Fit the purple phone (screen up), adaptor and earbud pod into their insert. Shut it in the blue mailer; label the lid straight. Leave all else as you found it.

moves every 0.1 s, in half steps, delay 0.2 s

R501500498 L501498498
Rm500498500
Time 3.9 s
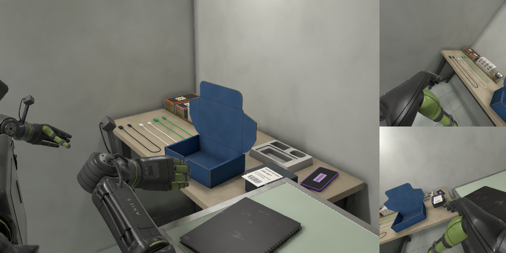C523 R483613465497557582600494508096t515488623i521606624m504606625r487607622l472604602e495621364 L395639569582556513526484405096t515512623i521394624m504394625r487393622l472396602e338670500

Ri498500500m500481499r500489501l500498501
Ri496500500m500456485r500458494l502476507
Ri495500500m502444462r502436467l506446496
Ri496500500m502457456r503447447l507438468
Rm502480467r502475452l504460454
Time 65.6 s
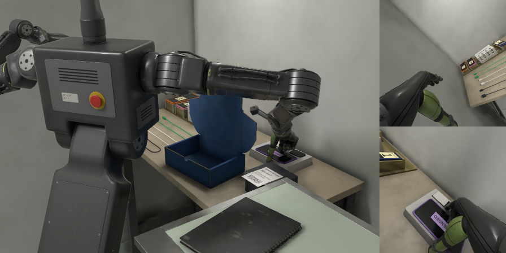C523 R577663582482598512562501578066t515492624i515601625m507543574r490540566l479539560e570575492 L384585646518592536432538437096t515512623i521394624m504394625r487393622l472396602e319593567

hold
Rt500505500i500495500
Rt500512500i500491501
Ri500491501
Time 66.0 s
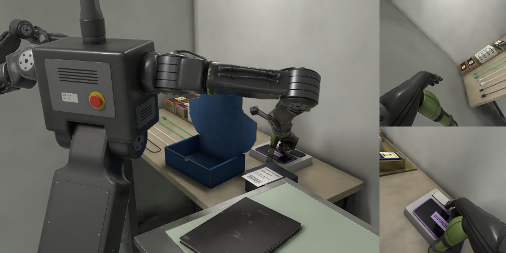C523 R577663581483598512562501578067t515492624i515603624m507543574r490540566l479539560e571574492 L384585646518592536432538437096t515512623i521394624m504394625r487393622l472396602e319593567

Rt500502501i500491502m500500499l500500499
Rt500503502i500489503m500500498r500500498l500501498
Rm500500497r500500497
Rm500500497l501501498
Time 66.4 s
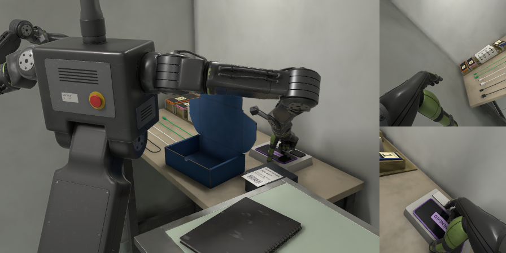C523 R577663582483598512562501578060t515497625i515601624m507543574r490540566l478539559e571574492 L384585646518592536432538437096t515512623i521394624m504394625r487393622l472396602e319593567

Rr500501498l501500498
Rm500500498r500501498
Rt499505501
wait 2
R497498497
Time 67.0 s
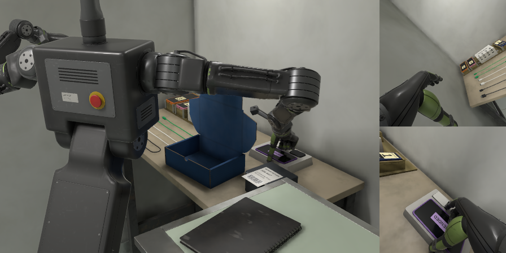C523 R577663582483598512562501578060t515497625i515599625m507543570r490541562l479540556e571574492 L384585646518592536432538437096t515512623i521394624m504394625r487393622l472396602e319593567

R497490497
R498482499500500500500t500505501
R500478500t500507501i500491501m500501499r500500499l500500499
Rt500509501i501491501
Rt499502500i500497500
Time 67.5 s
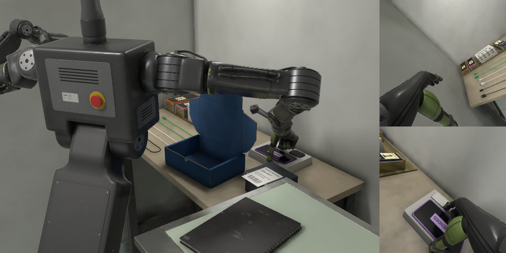C523 R577661581482598512562502578058t515497625i515596626m507543570r490541562l479540556e571573491 L384585647518592536432538437096t515512623i521394624m504394625r487393622l472396602e319593567

Rt499500500i500499500
Ri500499500
Rt500501500i500498500
hold
R499496497t500501500i500501500
R498490499t500496499i500506500m500499502r500500502l500500502
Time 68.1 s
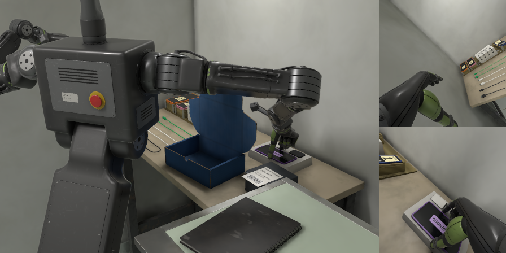C523 R577660581482598512562501578049t515502626i515588627m507544569r490541561l479540555e570573491 L384585646518592536432538437096t515512623i521394624m504394625r487393622l472396602e319593567

R499490497501500498500t500491499i500511499m500499505r500500504l500499504
R497492497503498497500t500490498i500511498r500500505
R496498494506496496500r500500502l500500502
R496502494506496496500r500500501l500500501
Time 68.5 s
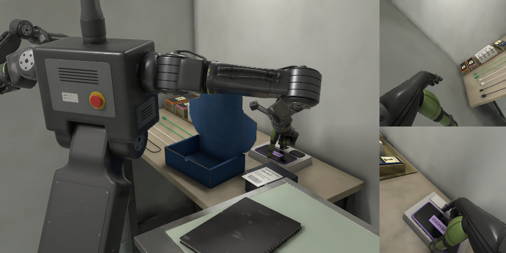C523 R577658581483598512562501579058t515497625i515596626m507543572r490541564l479539558e570572490 L384585646518592536432538437096t515512623i521394624m504394625r487393622l472396602e319593567

R496504494503498497500
R499504497
R500504500
hold
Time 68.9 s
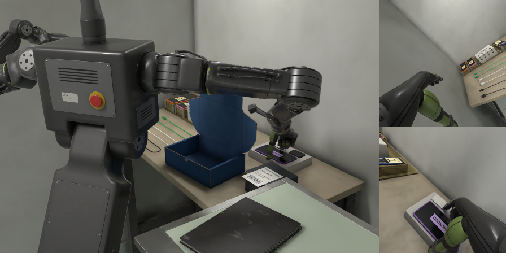C523 R576659580485598515560497580065t515492624i515601625m507543574r490541566l478539560e570572488 L384585646518592536432538437096t515512623i521394624m504394625r487393622l472396602e319593567

hold
R499498497
hold
R501500498
R501504498
R499508497
R499510497
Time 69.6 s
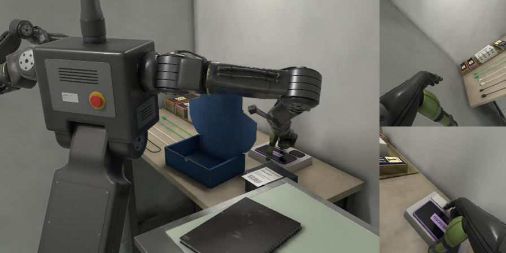C523 R576660580485598515560496580065t515492624i515601625m507543574r490541566l478539560e570573489 L384585646518592536432538437096t515512623i521394624m504394625r487393622l472396602e319593567

R501508498
R501508498
R498510499
R498510499
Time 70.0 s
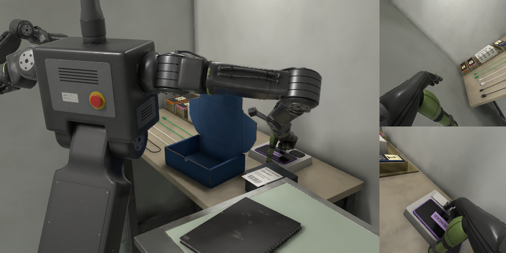C523 R576662580485598515560496580065t515492624i515601624m507543574r490541566l478539560e570573489 L384585646518592536432538437096t515512623i521394624m504394625r487393622l472396602e319593567

R498506499
hold
hold
hold
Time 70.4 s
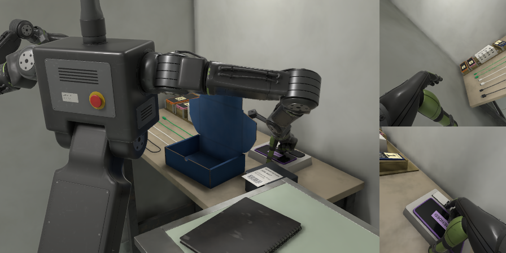C523 R576664580485598516560496580066t515492624i515602624m507543574r490541566l478539560e570574490 L384585646518592536432538437096t515512623i521394624m504394625r487393622l472396602e319593567

Rt500506500i500496501
hold
Rt500506500
Rt500501500i500495501
Rt500510502i500487503m500500499r500500499l501500499
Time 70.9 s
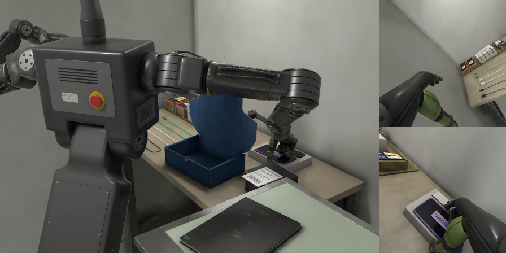C523 R576664580486598516560496580061t515497624i515601624m507543574r490541566l478539560e570574490 L384585646518592536432538437096t515512623i521394624m504394625r487393622l472396602e319593567

Rt500519502i501478503m500500497r500500497l501500497
Rt500526501i501471502
R499502497m500500497r500500497
Rm500500497r499500497l501500497
Rm500500497
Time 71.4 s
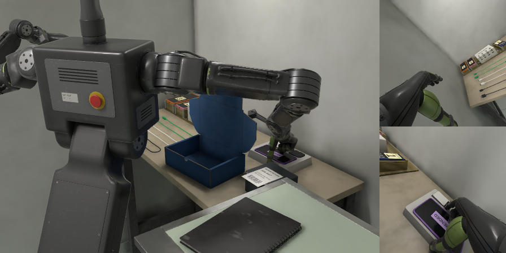C523 R576663580486598516560496580057t516498625i514598625m507543571r491540563l479539557e570574490 L384585646518592536432538437096t515512623i521394624m504394625r487393622l472396602e319593567

R499502497m500500497r500500497
Rm500500497r500501497l500500498
hold
Rm500500497r500501497l500501498
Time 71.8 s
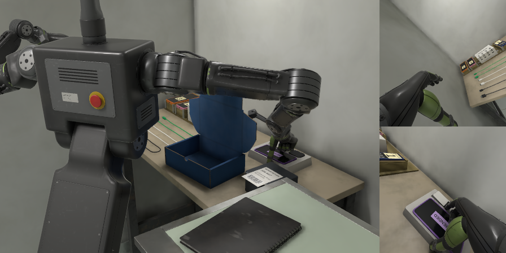C523 R577663580485598516560496580057t515499625i514598625m507543567r490540560l479539554e570574490 L384585646518592536432538437096t515512623i521394624m504394625r487393622l472396602e319593567

hold
hold
R499494497m500501498r499501499l500501499
R499486497
R498478499
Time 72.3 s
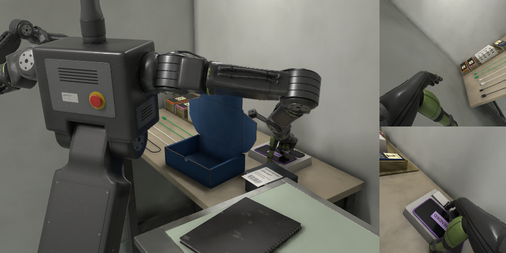C523 R576663580485598516560496580057t515499625i514598625m507543564r490541557l479540552e570574490 L384585646518592536432538437096t515512623i521394624m504394625r487393622l472396602e319593567

R500474500
R500480500t501525500i502478501m500501500r500501499l500501499
hold
R498490499
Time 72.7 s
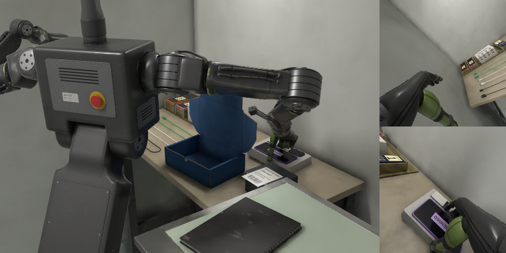C523 R577660580485598515560497580056t514499625i515595626m507544563r490542556l478541551e570573489 L384585647518592536432538437096t515512623i521394624m504394625r487393622l472396602e319593567

hold
hold
hold
hold
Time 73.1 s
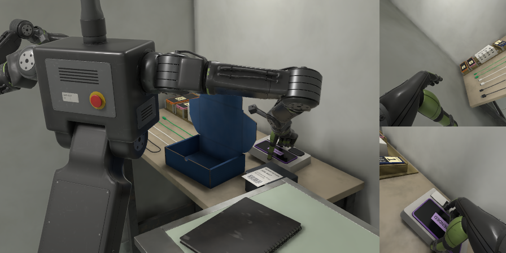C523 R576659580485598515560497580056t514499625i516596626m507545563r490543556l478542551e570572488 L384585647518592536432538437096t515512623i521394624m504394625r487393622l472396602e319593567

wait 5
Rt503525500i500478501
hold
hold
Rt502529500i501473501
Rt502536498i502467499
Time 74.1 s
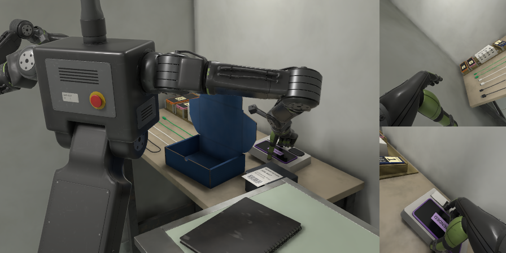C523 R576659580485598515560497580056t515499625i515595626m507545563r490543556l478542551e570572488 L384585647518592536432538437096t515512623i521394624m504394625r487393622l472396602e319593567

Rt502537497i502466499
Ri502464499
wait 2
R500492500498500495500
R502490501495502491500
R502488501493502491500
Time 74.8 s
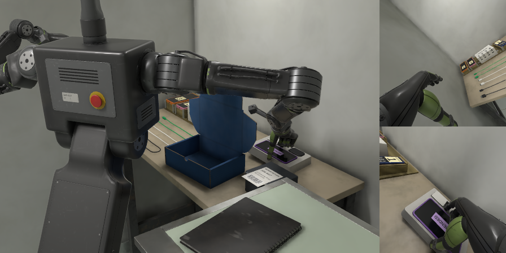C523 R576660580485598515560497580055t516501625i514596626m507545563r490543556l478542550e570573488 L384585647518592536432538437096t515512623i521394624m504394625r487393622l472396602e319593567

R502488501493502491500
R502488501493502491500t500536497
R502488501493502491500
hold
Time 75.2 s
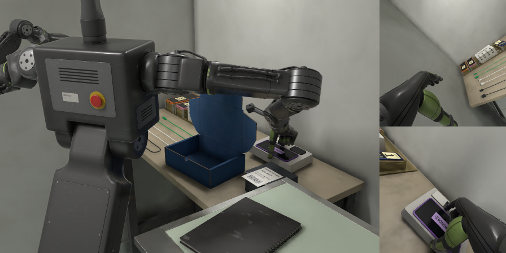C523 R577658580491599511561497579055t516501625i514596626m507545563r490543556l478542550e570573489 L384585647518592536432538437096t515512623i521394624m504394625r487393622l472396602e319593567

hold
hold
L508510497502504501500
L517526496506508500500
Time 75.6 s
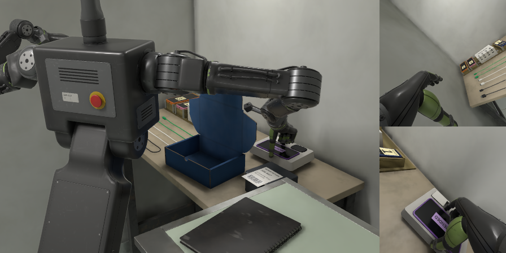C523 R578657580495600507562497579055t515501625i514596626m507545563r490543556l478542550e570573490 L384585647518592536432538437096t515512623i521394624m504394625r487393622l472396602e319593567

L529546492512516503500
L541560491517524507500
L547570487520532508500
L549576481523538507500
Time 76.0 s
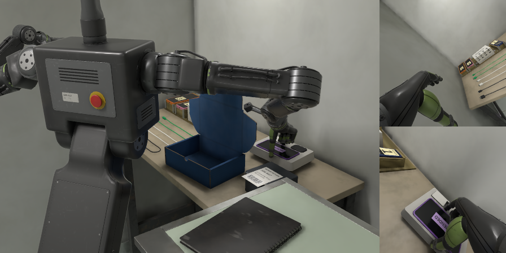C523 R578657580495600507561497579055t515501625i514596626m507545563r490543556l478542550e570573490 L387589646519591538430539441096t515512623i521394624m504394625r487393622l472396602e320596565

L548578477525540502500
L547578476530538495500
L545580475533534488500
L543582474535530484500
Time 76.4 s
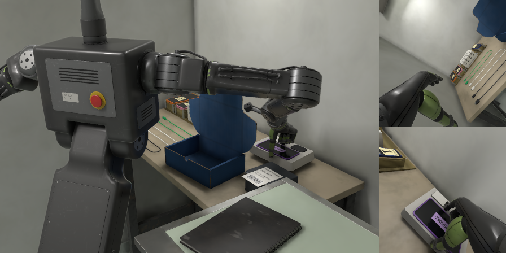C523 R578657580495600507561497579055t515501625i514596626m507545563r490543556l478542550e570573490 L399607643526584547415543471096t515512623i521394624m504394625r487393622l472396602e322604560

L540578475532524485500
L537570478529520488500
L528554483521516491500
L517536490512510496500
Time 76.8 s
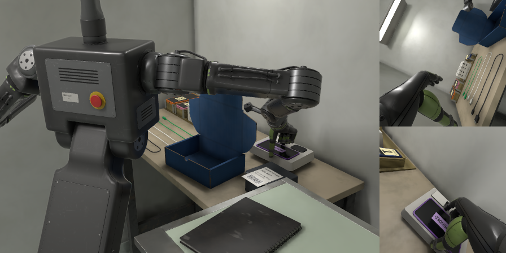C523 R578657580495600507561497579055t515501625i514596626m507545563r490543556l478542550e570573490 L408622639544569557416554499096t515512623i521394624m504394625r487393622l472396602e334621549

L507518494506504500500
hold
hold
hold
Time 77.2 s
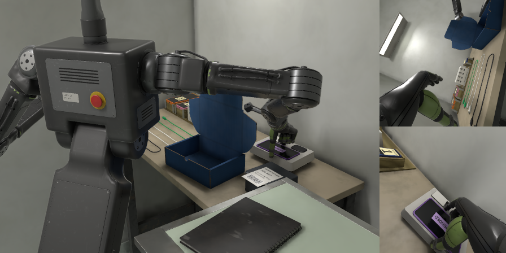C523 R578657580495600507561497579055t515501625i514596626m507545563r490543556l478542550e570573490 L414632636553559561420558515096t515512623i521394624m504394625r487393622l472396602e342629545

Rt500536497i504464499
hold
L493500501
hold
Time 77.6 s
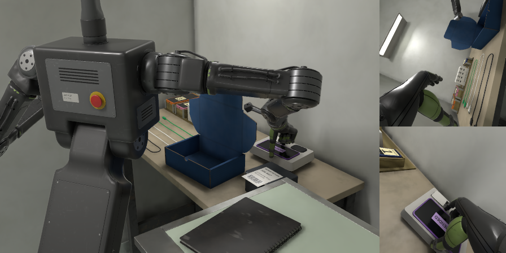C523 R578657580495600507561497579055t514501625i516596626m507545563r490543556l478542550e570573490 L414632636553559561419557515096t515512623i521394624m504394625r487393622l472396602e342629545

hold
Rt504536497i500464498
hold
R498492499
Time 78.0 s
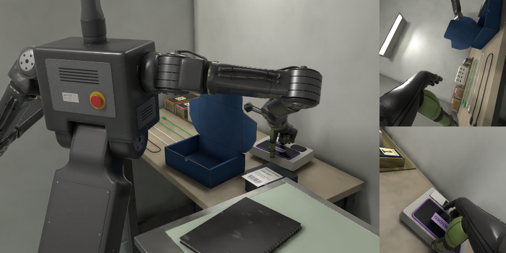C523 R578657580495600507561497579054t513501625i517596626m507545563r490543556l478542550e570573490 L414633637553559561419557515096t515512623i521394624m504394625r487393622l472396602e342629545

R504484502
R509474504t504536497
R512460507500498500500
R513444512500496500500
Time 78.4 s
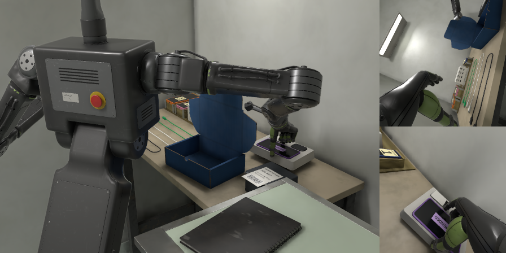C523 R579656581495600507561497579055t514501625i516595626m507545563r490543556l478542550e570573490 L414633637553559561419557515096t515512623i521394624m504394625r487393622l472396602e342629545

R504426517497494501500
R491414522497492503500
R476406527498490504500
R470402527498488504500
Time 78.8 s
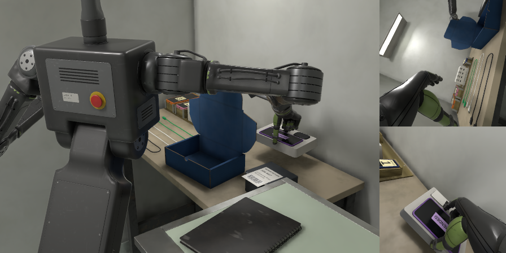C523 R580644584494600506559499581055t515501625i516595626m507545563r490543556l478542550e570570488 L414633637553559561419557515096t515512623i521394624m504394625r487393622l472396602e342629545

R466400525498486504500
R462402523498482504500
R460402523501476503500
R459402520503472499500
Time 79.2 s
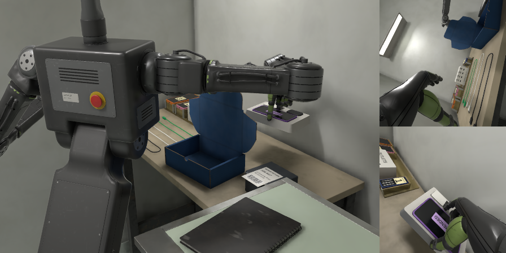C523 R574623589490599503550502586055t515501625i516595626m507545563r490543556l478542550e570568489 L414633637553559561419557515096t515512623i521394624m504394625r487393622l472396602e342629545

R459402516503470497500e502480516 Le500500500
R458404513503468497500t503537497i500465499
R459404511503468497500
R461410510503472499500
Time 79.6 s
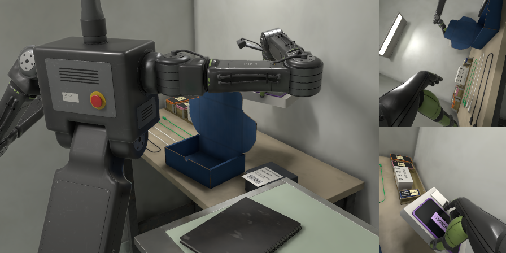C523 R566603593490600502531501595055t516501625i516595626m507545563r490543556l478542550e571565493 L414633637553559561419557515096t515512623i521394624m504394625r487393622l472396602e342629545

R468422509503478499500
R474436506503484499500
R481450505
R485462505500496500500
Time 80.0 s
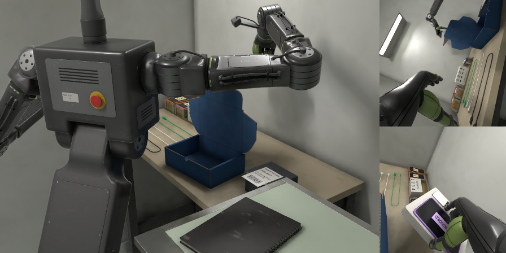C523 R558586595491600502512499599055t517501625i513595626m507545563r490543556l478542550e572562498 L414633637553559561419557515096t515512623i521394624m504394625r487393622l472396602e342629545

R493478501t500537497i504465499
hold
hold
hold
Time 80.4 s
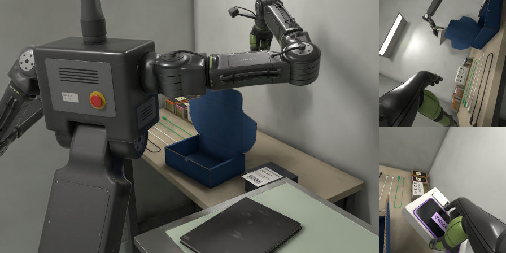C523 R556580596491600502509499600055t517501625i514595626m507545563r490543556l478542550e572560501 L414633637553559561419557515096t515512623i521394624m504394625r487393622l472396602e342629545

B499503494
R496494498 B497508483
B495515470
B492521459
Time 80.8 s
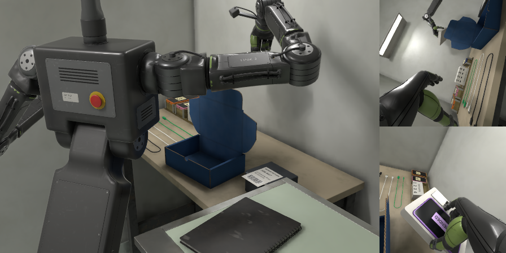C523 R557581596491600502509499600055t516501625i515596626m507545563r490543556l478542550e571560501 L414633637553559561419557515096t515512623i521394624m504394625r487393622l472396602e342629545

B490526448
B490531439
B489535433
B488537428
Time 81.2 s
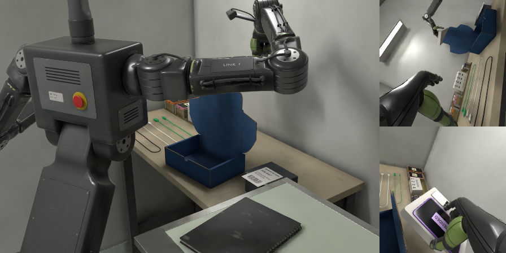C523 R556580581491600503521499598055t516501625i515596626m507545563r490543556l478542550e560560486 L419633639560559554422557524096t515512623i521394624m504394625r487393622l472396602e337629557

B488538425
B488538423
B488538425
B489536430
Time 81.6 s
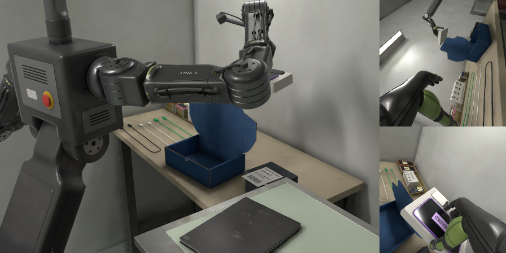C523 R549580553492600505544499590055t516501625i515596626m507545563r490543556l478542550e534560462 L431633643571559538430557543096t515512623i521394624m504394625r487393622l472396602e331629580

B490533436
B491528444
B492523453
B493517464
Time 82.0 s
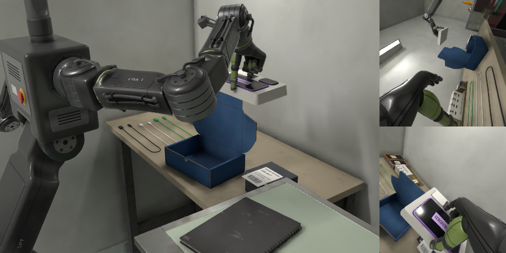C523 R538580532494600506562499579055t516501625i515596626m507545563r490543556l478542550e503560445 L441633643578559522441558556096t515512623i521394624m504394625r487393622l472396602e331629603

B495511477
B498505490
hold
Rt500537497
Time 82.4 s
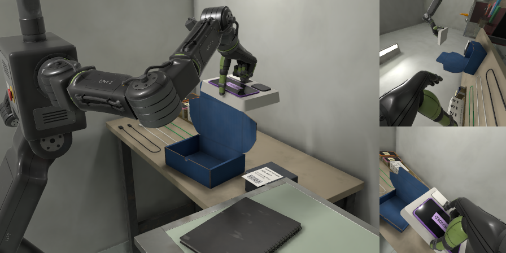C523 R532580523494600507569499573055t516501625i515596626m507545563r490543556l478542550e486560438 L445633643580559515446558561096t515512623i521394624m504394625r487393622l472396602e333629615

hold
hold
hold
R490502509
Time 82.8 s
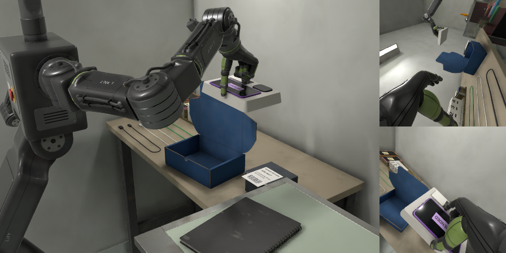C523 R533580522494600507569499572055t514501625i515596626m507545563r490543556l478542550e485560438 L446633643579559515446557562096t515512623i521394624m504394625r487393622l472396602e333629615

R487514516
R481530525500498496500
R476542533500498494500t503537497i502465499
R467554543501498492500
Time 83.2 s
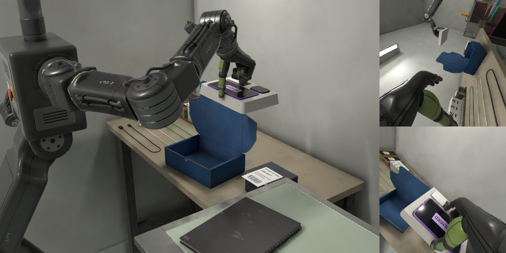C523 R531583525495600507569499573055t514501625i515596626m507545563r490543556l478542550e486560439 L446633643580559515446557562096t515512623i521394624m504394625r487393622l472396602e333629615

R460566551501496487500
R457572554502496486500
R456574555501496487500
R456576555499494491500
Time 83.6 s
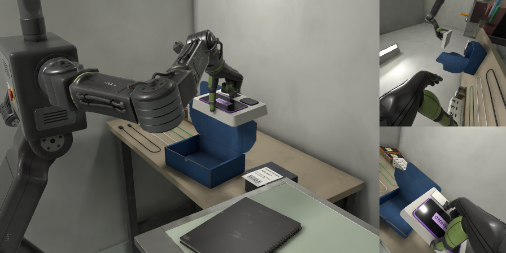C523 R524597534502600507567494574055t514501625i516596626m507545563r490543556l478542550e487563439 L446633643579559515446557562096t515512623i521394624m504394625r487393622l472396602e333629615

R456578555500494496500e528520537
R458576556498494499500e532520548
R461574558497494503500
R467572560495496507500
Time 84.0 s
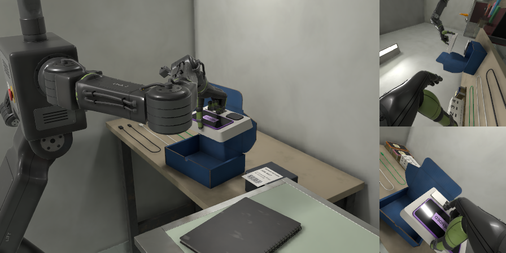C523 R515615546506600507564491577055t515501625i516596626m507545563r490543556l478542550e492568446 L446633643579559515446557562096t515512623i521394624m504394625r487393622l472396602e333629615

R471566560497496507500t504537497
R479554552498496506500
R483544543
R485530531500498500500
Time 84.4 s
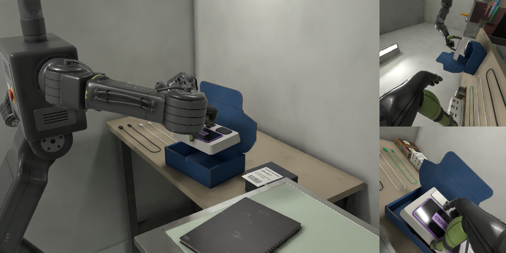C523 R508631559501600503561497579055t515501625i516596626m507545563r490543556l478542550e499574460 L446633643579559515446557562096t515512623i521394624m504394625r487393622l472396602e333629616

R490520520
R496508509
hold
hold
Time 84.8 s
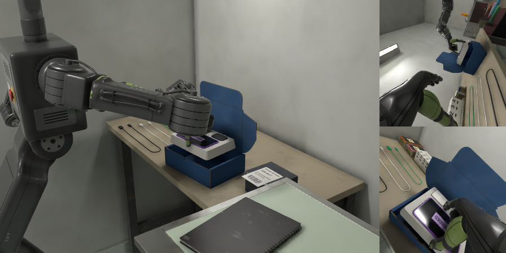C523 R506638566500600503560498580055t516501625i516596626m507545563r490543556l478542550e502580468 L446633643580559515446558562096t515512623i521394624m504394625r487393622l472396602e332629616

hold
hold
hold
R499494497
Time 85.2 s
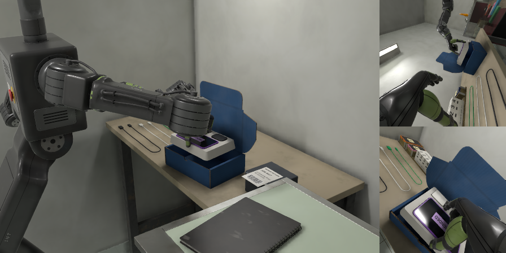C523 R506638566500600503560498580055t516501625i516596626m507545563r490543556l478542550e502580469 L446633643580559515446558562096t515512623i521394624m504394625r487393622l472396602e332629616

hold
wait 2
R505502504
R509512510499500497500
R507520509t501537497i501466499
